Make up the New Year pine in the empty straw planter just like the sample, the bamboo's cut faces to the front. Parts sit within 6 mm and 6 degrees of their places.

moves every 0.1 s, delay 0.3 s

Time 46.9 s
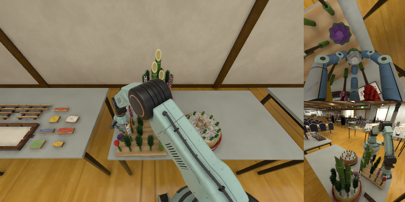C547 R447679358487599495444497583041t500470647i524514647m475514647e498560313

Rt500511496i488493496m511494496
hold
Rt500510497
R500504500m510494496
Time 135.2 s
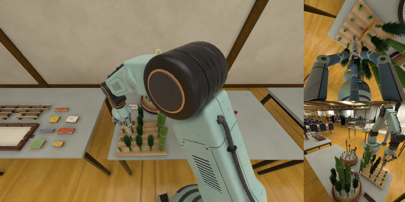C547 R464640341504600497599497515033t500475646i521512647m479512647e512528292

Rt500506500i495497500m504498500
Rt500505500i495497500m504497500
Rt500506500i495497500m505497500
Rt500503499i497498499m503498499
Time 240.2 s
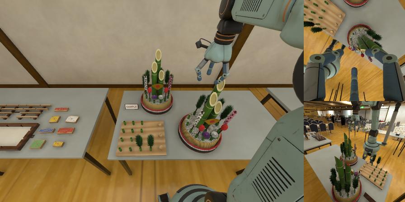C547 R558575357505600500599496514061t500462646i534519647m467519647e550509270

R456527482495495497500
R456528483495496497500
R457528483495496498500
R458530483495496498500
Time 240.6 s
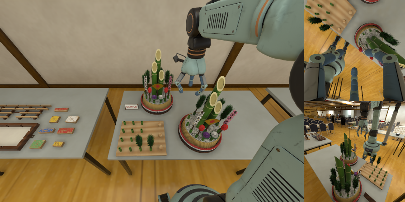C547 R541585350509599493598493520061t500462646i534519647m467519647e547509270

R459530484496496497500
R458531483496497498500
R458531483497498499500
R460532484498498499500
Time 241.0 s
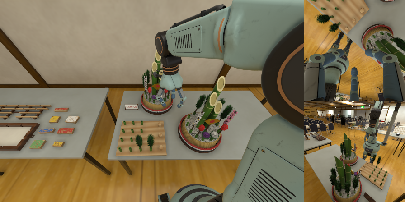C547 R521597342515598486596490527061t500462646i534519647m467519647e542510273

R460533483498498499500
R460534483
R462534484
R465534485
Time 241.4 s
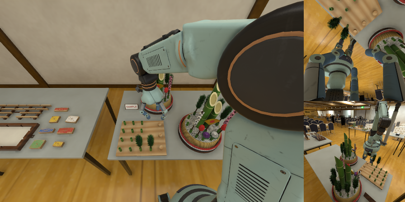C547 R503611335519597483594487532061t500461646i534519647m467519647e534514280

R467534487
R478529492
R491522496
R498512499
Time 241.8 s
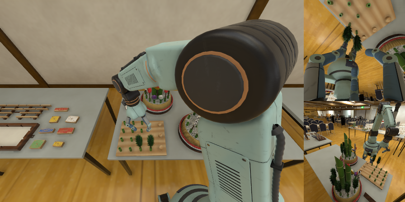C547 R486627327520596482593487533061t500461646i534519647m467519647e523519285

R500504500
hold
hold
R501506499t500505500i496497500m504498500
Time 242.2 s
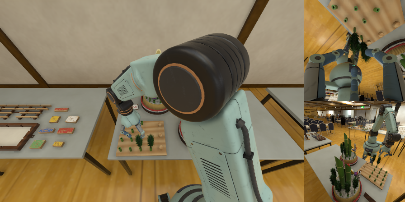C547 R480637325520596481594487533061t500461646i534519647m467519647e517523288

R502514497
R502524498i496498500m504497500
R501529499t500504500i495498500m504497500
R500525500t500504500i496498500m504498500
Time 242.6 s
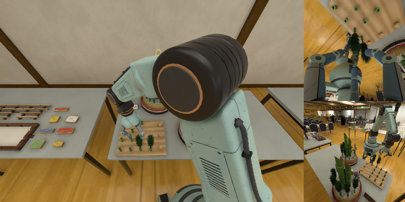C547 R480638325519596482594488533057t500464646i532518647m468518647e517524288

R500518500t500504500i496498500m504498500
R500509499t500504500i496497500m504498500
R500503499t500504500i496497500m504498500
R500500500t500504500i496497500m504498500
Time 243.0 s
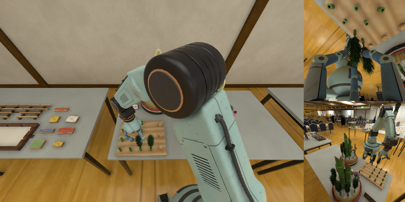C547 R481649324519596481594487533045t500469646i527516647m473515647e513528292

Rt500501500i499500500m501499500
Rt500505498i493496497m507496497
Rt500510496i487492494m513492494
R500499500t500513495i483490492m517490492
R500491500m516491493
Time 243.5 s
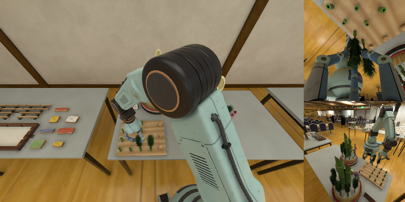C547 R481651324519596482594487533039t500473647i524514647m476514647e512529293

R500482500
R500476499t500509497i488493495m513493495
R501471501t500507497i491495496m510495496
R504469509
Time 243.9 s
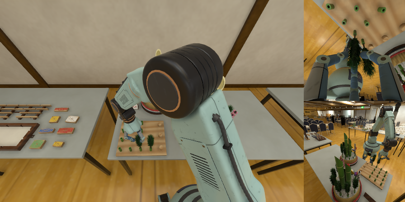C547 R481649324519596482594488533035t500474646i522512646m478512646e513528292

R508470518
R515471528m510494496
R522473536
R529477538i490496496
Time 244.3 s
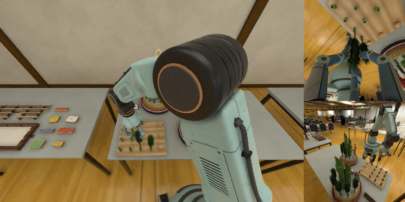C547 R482635327519596482594488533034t500475645i522512646m478513646e519523288

R534480537500499500500t500508497i488495495m512493494
R538483534500497500500t500507497i490496496m511494495
R540486531t500508497i488495495m512493495
R543488528501497499500t500510496i487494494m513492494
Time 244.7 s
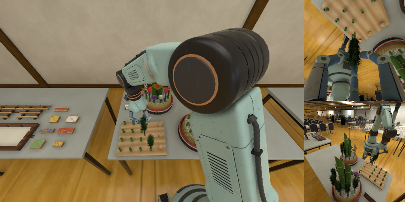C547 R491625340519596481594488533033t500475645i522511646m478513646e523522291

R546490526501497500500t500508497i488495495m512493495
R548491524500497500500t500509497i487494495m514492494
R549493521500496499500t500508497i489495496m512493495
R549495519500496499500t500509497i487494495m514492494
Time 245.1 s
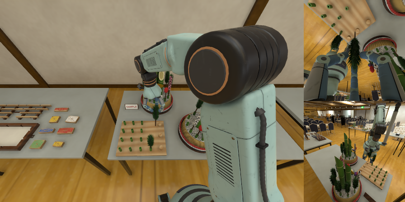C547 R508619354519597482592488536033t500475645i521512645m478512645e531522294

R549496518500497500500t500508497i489495495m512493495
R551497517500497500500t500507498i491496496m510494496
R552498516501497499500
R551500515501497499500
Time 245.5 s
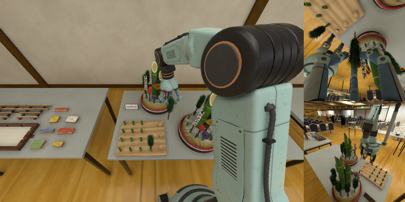C547 R533615364520597483590489541032t500475645i521511646m478512645e540522297

R550502514500498500500t500509497i489495496m512494495
R544505512500498500500t500507497i491496496m511495496
R537509509i492497497m510495497
R522512506i491496496m510494496
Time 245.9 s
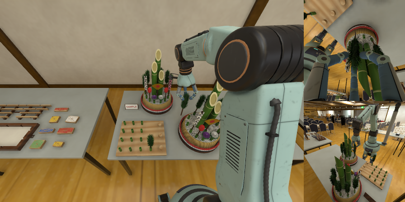C547 R553614371521597485589488545033t500475646i521512646m478512646e546523300

R509514503t500506498m510494496
R502509500500499499500
Ri492496497
hold
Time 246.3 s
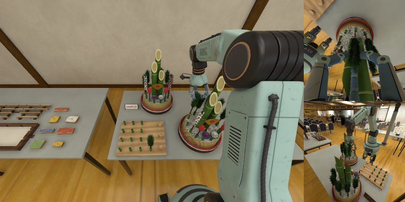C547 R569618375520597485588489546033t500475645i521512646m478512646e552526304

hold
hold
R498502500
R497503499
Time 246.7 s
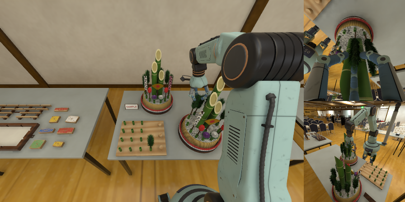C547 R570620375521597485587488547033t500475646i521512646m478512646e552526304

R497504499
R499505500
R500506500
R500506500
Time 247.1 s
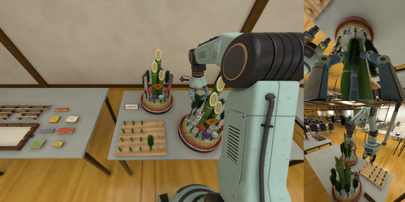C547 R569621375521597485587488547033t500475646i521512646m478512646e552527305

R500506500
R500506501
R500505501
R500505501
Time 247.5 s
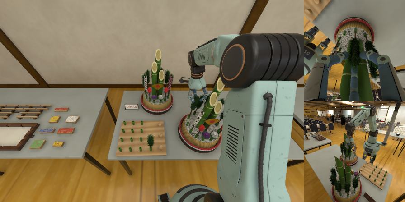C547 R569624375521597485587488547033t500475646i521512646m478512646e552527305

R500505501499500501500
R500505501
R500506500500500500500
R500506499
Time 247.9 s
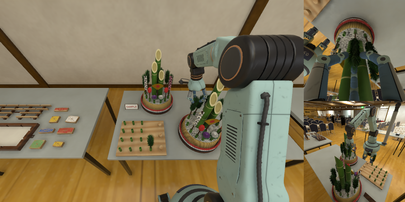C547 R569626375521597485587488547033t500475646i521512646m478512646e552528306

R500506500
R500505500
R500505500
R500504500
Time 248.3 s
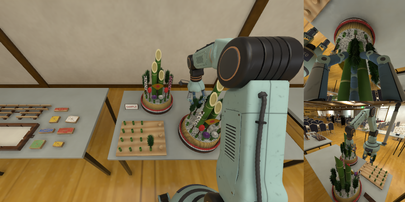C547 R569629375521597484587489547033t500475646i521512646m478512646e552529308

hold
Rt500507497i491495496m512495495
Rt500509497i490494496m513494495
Rt500509496i489493495m514493494
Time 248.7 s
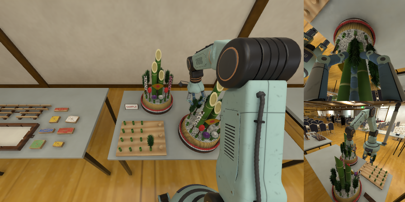C547 R569631375521597484587489547033t500475646i521512646m478512646e552530308

Rt500504499i494497498m507497498
Rt500499500i500501500m499500500
R500500500t500497500i502501500m498501500
Rt500495500i504502500m496502500
Rt500488500i511506500m490506500
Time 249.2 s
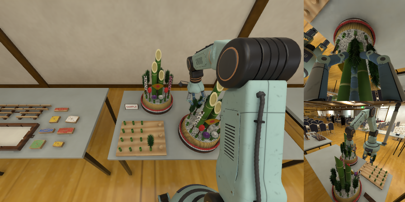C547 R569631375521597484588489547033t500475646i521512646m478513646e552530308

hold
Rt500493501
Ri503502501
R500495500
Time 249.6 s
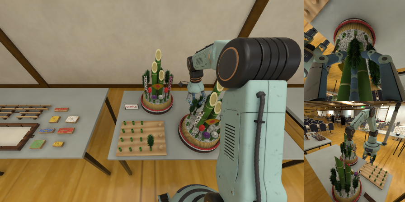C547 R569631375521597484587489547045t500469646i526515646m473515646e552530308

R500487500
R500476500m500500501
R500468500
R498466500
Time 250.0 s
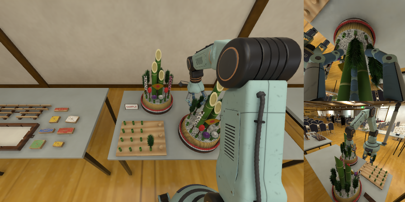C547 R569629375521597484587489547060t500462647i533519647m467519646e552529307

R494471500
R481478497499498500500
R466486493499495501500
R456493488499491502500
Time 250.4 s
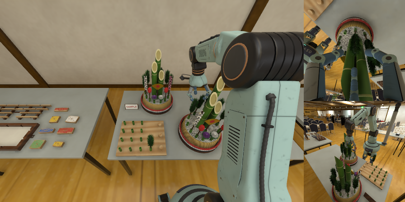C547 R568616375521597485587489547060t500462647i533519647m466519647e551525303

R452499483499488503500
R451503478498487503500
R453505474497486504500
R456507471497484504500
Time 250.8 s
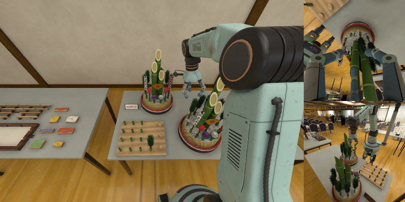C547 R555610372521597485584490554060t500462647i533519647m467519647e547523299

R457508468497483504500
R460509466497484504500
R461511464497483504500
R463513464496484503500
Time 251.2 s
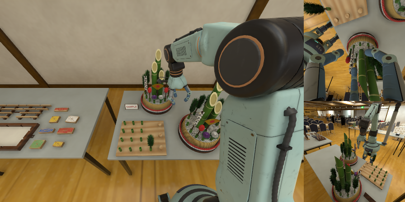C547 R534612361519597487570496572060t500462647i533519647m467519647e541518291

R463514463496485503500
R464517463496486503500
R467519463497487502500
R471523466497489502500
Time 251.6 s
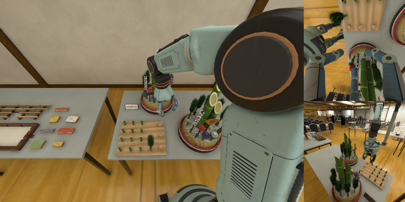C547 R515618344518597487547503588060t500462647i533519647m467519647e535515283

R476528471498493502500
R484529480498496501500
R493524491
R498515498500500501500
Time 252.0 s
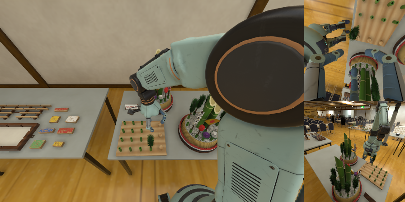C547 R501627328518597486530508595060t500462647i533519647m467519647e530515281

R500506500
hold
hold
R500501501t500501500i498499500m502499500
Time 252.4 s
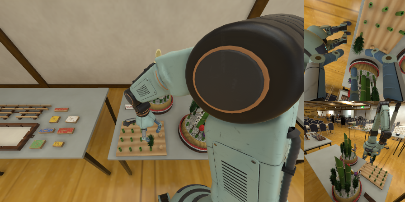C547 R498636324518597486528509596060t500462647i533519647m467519647e527517283

R501507501t500505500i495497500m505497500
R501514501t500505500
R501524501t500505500i495497500m505497500
R501530500t500505500i495497500m505497500
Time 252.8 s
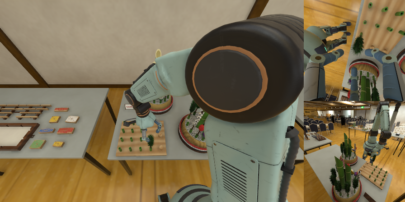C547 R498637324518597486528509596060t500462647i533519647m467519647e527517284

R500526500t500505500i495497500m505497500
R500518500t500505500i495497500m505497500
R500510500t500505500i495497500m505497500
Rt500501500i499499500m502499500
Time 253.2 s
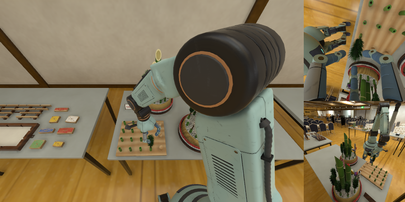C547 R498646325518597486528509596046t500468647i527515647m473515647e523521289

Rt500505498i493496497m508496497
Rt500510496i487493494m514492493
Rt500514495i483491492m518490491
Rt500513495
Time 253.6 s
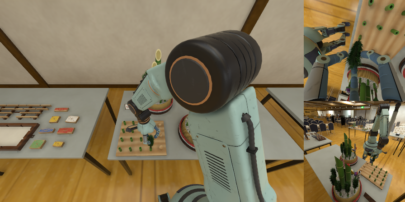C547 R498651325518597486528509596037t500473647i523513647m477513647e522523291

R501498500
R501492500m515491493
R500484500
R500477500
R501472500
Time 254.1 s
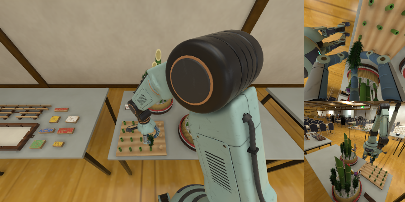C547 R498650325518597486528509596033t500474646i521512646m479513646e522523291

R505471504
R512470508
R523471514
R533471520
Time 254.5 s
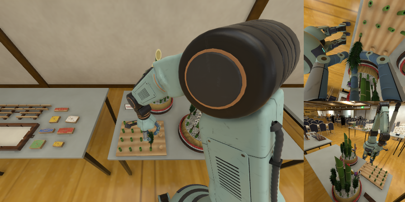C547 R499640325518597486528509596032t500475646i520512646m480512646e526519286

R538473523i487491493m513490493
R540475524
R540479524
R540481525
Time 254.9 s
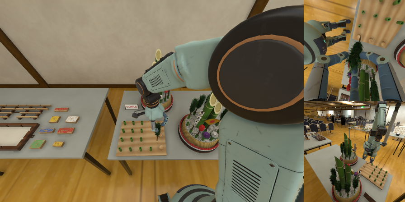C547 R510627332517597486528509596032t500475646i520512646m480512646e533515281

R542483525
R543485525
R544488524m512490494
R545491524
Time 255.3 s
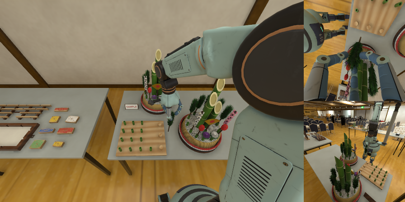C547 R528617343517597486528509596032t500475646i520512646m480512645e540513280

R545495524500500500500
R545500523
R538508519
R529514515
